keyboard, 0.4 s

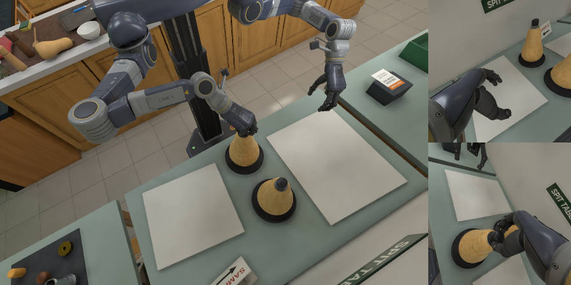R 18 625 393, 0 100 0, 93 0 -38, 24, tips 16 28 124, 24 67 125, 6 67 125, -10 41 56, -22 41 51. L 305 649 514, -34 93 -10, -29 0 96, 70, tips 15 -5 124, 24 -89 125, 6 -89 125, -10 -40 66, -21 -39 60. Base. Camera 866, -12 87 48, 99 14 0

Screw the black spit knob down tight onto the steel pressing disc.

R> d1 e40 x15 L> x1
